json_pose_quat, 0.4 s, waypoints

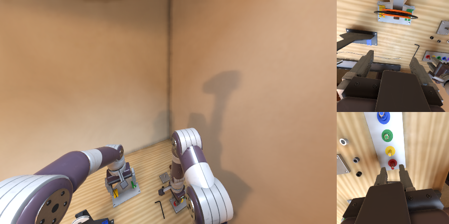R 325 -237 63, 0 0 -100, -100 -9 0, 32. L 413 15 249, 0 0 -100, 0 -100 0, 94. Base. Camera 24 -41 820, 80 -39 -45, -44 -90 0
{"right": {"position": [0.325, -0.237, 0.063], "rotation": [0.001, 0.738, -0.675, -0.002], "gripper": 0.032}, "left": {"position": [0.413, 0.015, 0.249], "rotation": [0.001, -1.000, 0.000, 0.001], "gripper": 0.094}, "base": [0.000, 0.000, 0.000]}

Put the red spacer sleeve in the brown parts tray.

{"right": {"position": [0.326, -0.238, 0.027]}, "left": {"position": [0.414, 0.015, 0.249]}}
